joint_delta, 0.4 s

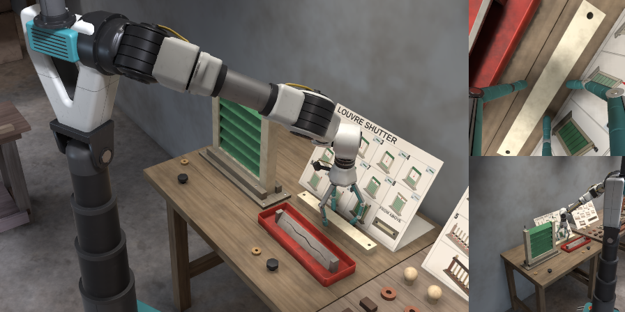R joints 52 58 -91 73 78 -53 43, 497 -520 25, 0 0 -100, 91 -41 0, 80, tips 0 -47 200, 40 23 199, -40 23 199. Torso joints 514. Base. Camera -870 -965 1206, 71 42 -56, 52 -86 0

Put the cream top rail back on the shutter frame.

R493488498481501512495501t500500500i500501500m501500500 B500500500
